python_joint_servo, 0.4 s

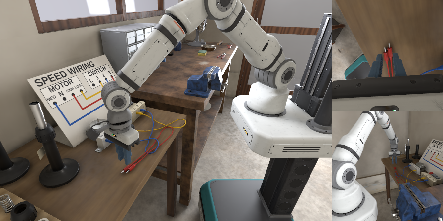R joints -24 48 87 0 45 -28, 618 254 63, 0 0 -100, 80 -60 0, 21. Torso joints 505. Camera 479 738 514, 0 -87 -49, -100 0 0
arm.servo_j([-0.426, 0.830, 1.515, 0.002, 0.794, -0.497])
arm.gripper.move(0.021)
torso.move(0.505)

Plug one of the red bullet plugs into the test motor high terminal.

arm.servo_j([-0.434, 0.933, 1.436, 0.002, 0.764, -0.508])
